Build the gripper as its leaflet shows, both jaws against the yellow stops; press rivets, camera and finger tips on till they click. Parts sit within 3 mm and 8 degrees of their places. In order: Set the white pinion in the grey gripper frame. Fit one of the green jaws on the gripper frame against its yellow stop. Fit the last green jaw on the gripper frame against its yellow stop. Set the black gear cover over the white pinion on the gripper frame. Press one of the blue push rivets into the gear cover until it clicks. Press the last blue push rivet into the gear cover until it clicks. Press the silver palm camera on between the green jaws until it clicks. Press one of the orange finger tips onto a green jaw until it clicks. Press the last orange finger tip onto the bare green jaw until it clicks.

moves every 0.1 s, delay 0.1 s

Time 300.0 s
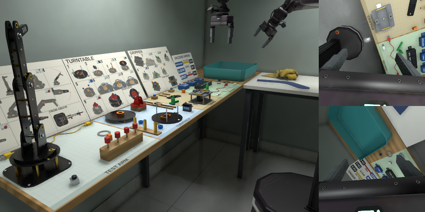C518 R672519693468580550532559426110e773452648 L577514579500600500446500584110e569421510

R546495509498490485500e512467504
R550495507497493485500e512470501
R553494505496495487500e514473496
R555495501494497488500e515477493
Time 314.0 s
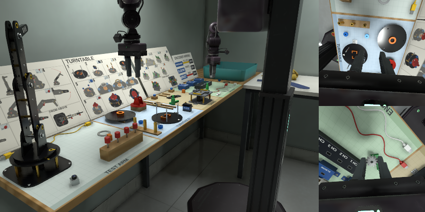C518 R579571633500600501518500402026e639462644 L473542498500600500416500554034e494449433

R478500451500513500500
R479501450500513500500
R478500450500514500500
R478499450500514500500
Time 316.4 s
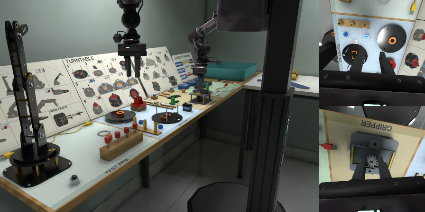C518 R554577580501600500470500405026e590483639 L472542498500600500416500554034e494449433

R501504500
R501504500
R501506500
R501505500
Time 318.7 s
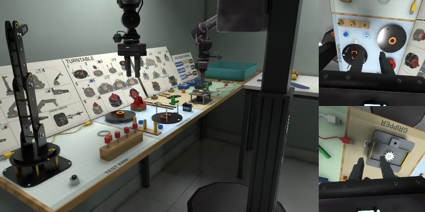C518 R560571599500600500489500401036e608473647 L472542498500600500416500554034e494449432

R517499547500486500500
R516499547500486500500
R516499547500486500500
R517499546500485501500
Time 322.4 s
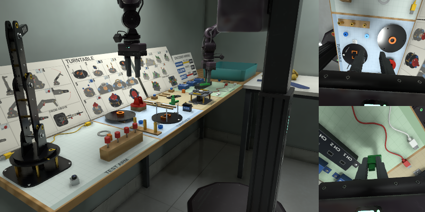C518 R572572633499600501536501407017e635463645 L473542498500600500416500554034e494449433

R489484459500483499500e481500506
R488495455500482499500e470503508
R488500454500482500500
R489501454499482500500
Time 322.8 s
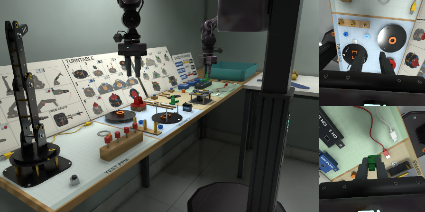C518 R568568616500600501557501418017e624464648 L472542498500600500416501554034e494449433

R489500454499482500500
R489500454500482500500
R490502457500483500500
R490505462500485500500
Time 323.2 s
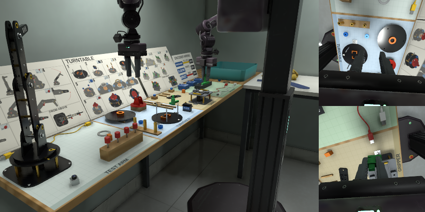C518 R562568594500600500579500439017e605471647 L472542498500600500416500554034e494449433

R494510477500491500500
R499514492e489506497
R501509500499499501500
R502502501
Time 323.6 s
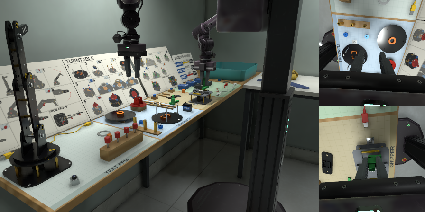C518 R560573587500600500584500446017e598474645 L472542498500600500416500554034e494449433

hold
hold
R500501499501501500500
R500503499
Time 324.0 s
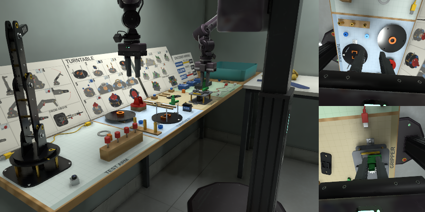C518 R560573587500600500584501446017e598475645 L472542498500600500416500554034e494449433

R501503499
R502503500500500501500
R501502501
R500500501
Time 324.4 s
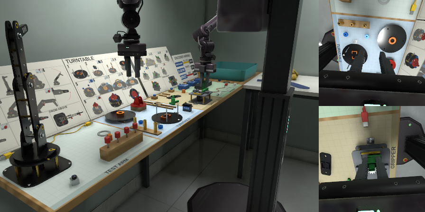C518 R560575587499600501584501446017e598475644 L472542498500600500416500554034e494449433

R499499501
R499500500
R500502500
R501503500
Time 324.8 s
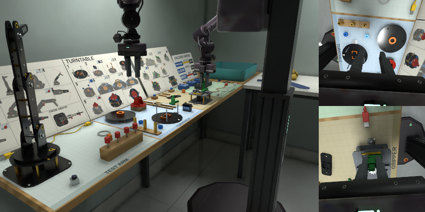C518 R560575587499600501584501446017e598476644 L472542498500600500416500554034e494449433

R501503500
R501503500
R502503501
hold
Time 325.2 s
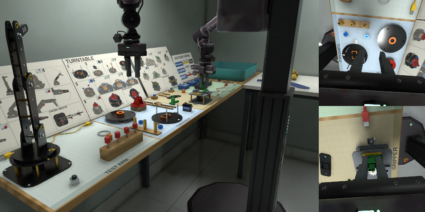C518 R560577588499600501584501446017e598476644 L472542498500600500416500554034e494449433

R502500501
hold
hold
hold
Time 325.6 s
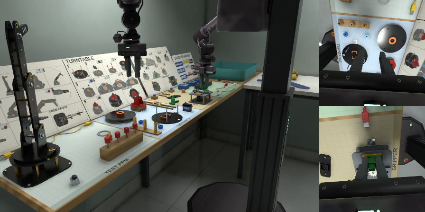C518 R560577588499600500584501446017e598476644 L472542498500600500416500554034e494449433

R501500500500500500515
hold
hold
hold
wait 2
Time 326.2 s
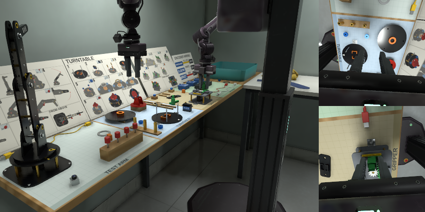C518 R560577588499600500584501446032e598476644 L472542498500600500416500554034e494449433

R501494500
R501485500
R497476498
R489469493500502500500e483486500
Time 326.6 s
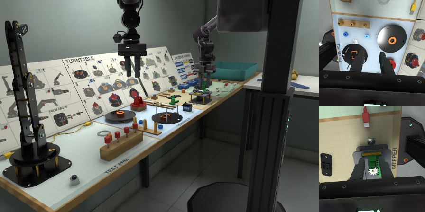C518 R560572588499600500584501446032e598474645 L472542498500600500416500554034e494449433

R477475487500504500500e464483494
R464492481500505499500e451492485
R457505476500506499500e450506477
R455508474500507500500e451504473
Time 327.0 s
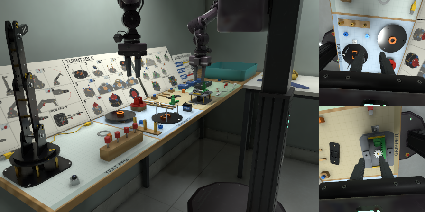C518 R547565581500600501580501441032e579471639 L472542498500600500416500554034e494449433

R455507475500508500500e454499471
R455506476500508500500e460501469
R458507477500507501500e467505469
R461510479500506501500
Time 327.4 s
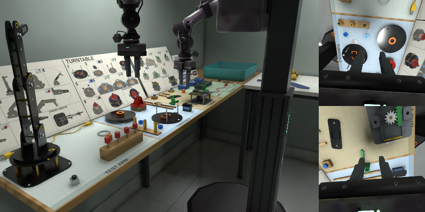C518 R526569570500600501573500431032e561472625 L472542498500600500416500554034e494449432

R471512485500504500500
R486514493
R497512499499501501500
hold
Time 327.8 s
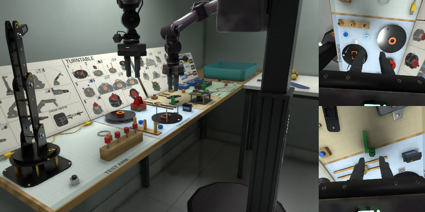C518 R515575564501600501569500428032e556476617 L472542498500600500416500554034e494449433

R502500501500500501500
hold
hold
R501508500
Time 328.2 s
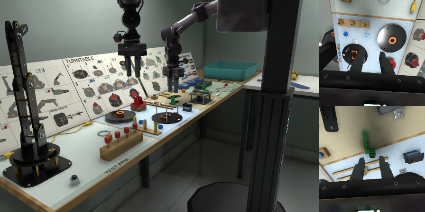C518 R515575564500600500569500428032e556476617 L472542498500600500416500554034e494449433

R502516500
R503521499
R502524500
R501521500
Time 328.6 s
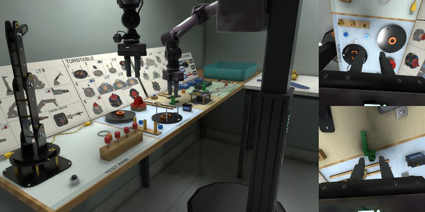C518 R516585564500600500569500428032e556481615 L472542498500600500416500554034e494449433

R501516500
R502508500
R501502500
hold
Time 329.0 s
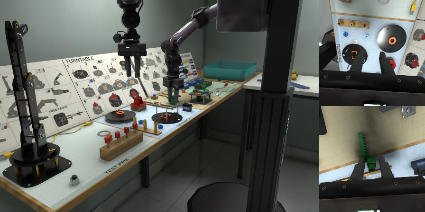C518 R516589564500600500569500428032e556483614 L472542498500600500416500554034e494449433

hold
R502499500500500500468
hold
hold
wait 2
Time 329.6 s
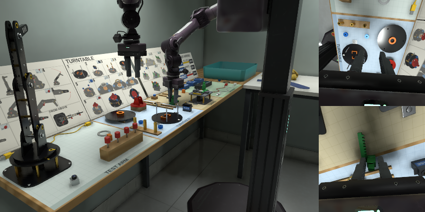C518 R516589563500600500569500428018e556483614 L472542498500600500416500554034e494449433

hold
R501498501
R501490501
R501480500e497488504
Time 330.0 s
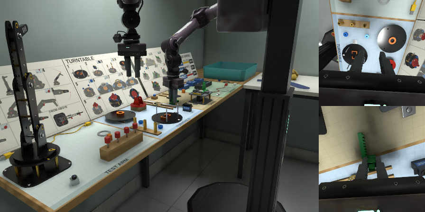C518 R516588564500600500569500428017e557483614 L472542498500600500416500554034e494449433

R504468501500499500500e497480508
R508460502500498500500
R518459504500497500500
R529463507500495500500e509474520
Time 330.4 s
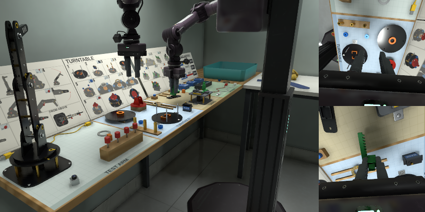C518 R519572564499600500571501429017e558474621 L472542498501600500416501554034e494449433

R538473509500492500500e511473520
R546482510500491499500e517482521
R549489511500490499500e522490522
R547495511500490499500
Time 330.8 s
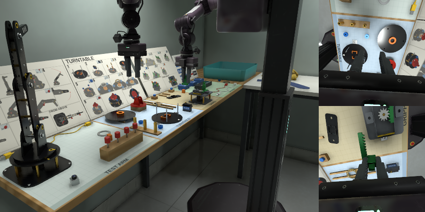C518 R538562569499600500580501440017e566465631 L472542498500600500416500554034e494449432

R536511508500493499500
R521526505500496500500
R510527502e507520500
R504519501e504515498
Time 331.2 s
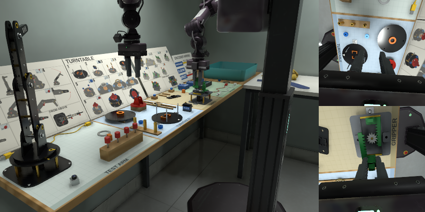C518 R549571571500600500584500446017e571470634 L472542498500600500416500554034e494449432

R501509500e501506499
Re500502499
hold
hold
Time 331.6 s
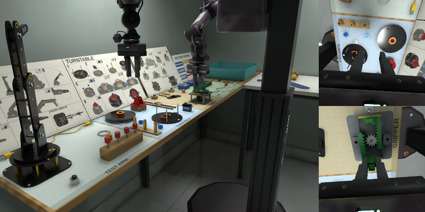C518 R548573571500600500584500446017e572472634 L472542498500600500416500554034e494449432

R502501501
R502503501
R502503501
R502503500
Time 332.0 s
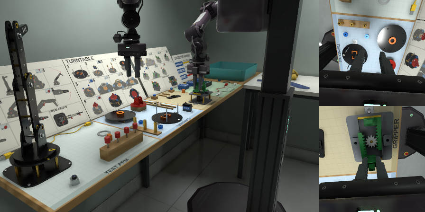C518 R549574572500600500584500446017e572472634 L472542498500600500416500554034e494449433

hold
R503500499
hold
R503500500
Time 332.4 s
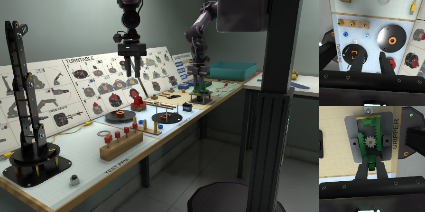C518 R549575571500600500584500446017e572473634 L472542498500600500416500554034e494449432

R502501500
R501503500
R501503500
R501503500
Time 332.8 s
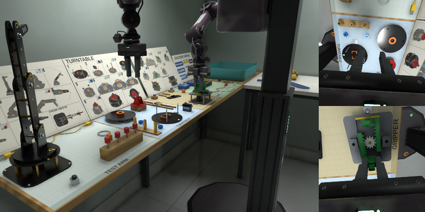C518 R549576571500600500584500446017e572474634 L472542498500600500416500554034e494449432

R500503499
hold
hold
hold
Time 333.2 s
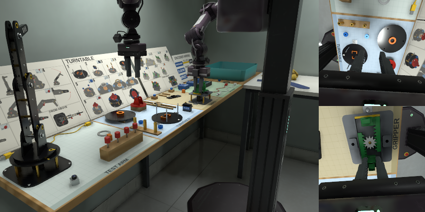C518 R549577571500600500584500446017e572474633 L472542498500600500416500554034e494449433

R501500500500500500524
hold
hold
hold
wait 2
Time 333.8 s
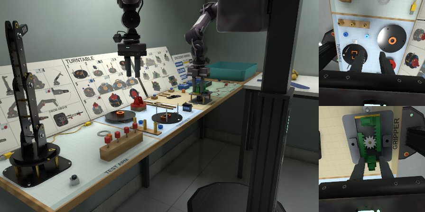C518 R549577571500600500584500446041e572474633 L472542498500600500416500554034e494449433

hold
hold
R501495500
R501486500
R500477502500498500500
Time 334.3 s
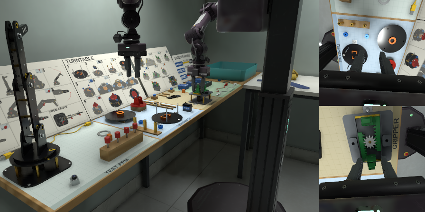C518 R549574571500600500584500446041e572473634 L472542498500600500416500554034e494449433

R497470505500495500500
R493474509500491500500
R490487513500486500500
R487497514500484500500
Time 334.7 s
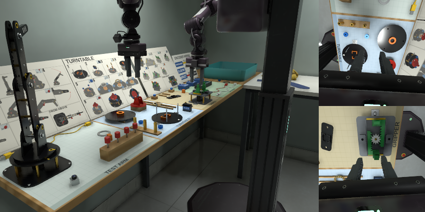C518 R546564574500600500591500458041e573466636 L472542498500600500416500554034e494449433

R486502515500483500500
R486504516500483500500e500492501
R486503515500483500500
R487503515500483500500
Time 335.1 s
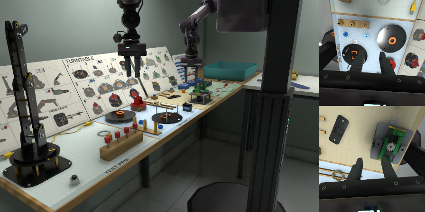C518 R539566581500600500599500483041e573463637 L472542498500600500416500554034e494449433

R487503515500483500500
R486503515500483501500
R486503515500482501500
R487503516500483500500
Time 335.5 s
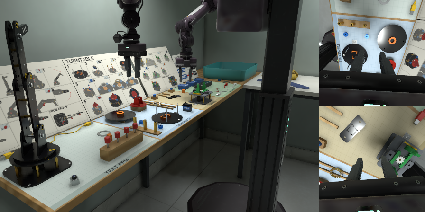C518 R532567588500600500599500511041e573461637 L472542498500600500416500554034e494449432

R487503515500483500500
R486503515500483501500
R486503516500483501500e495495497
R487504515500483500500e492494495
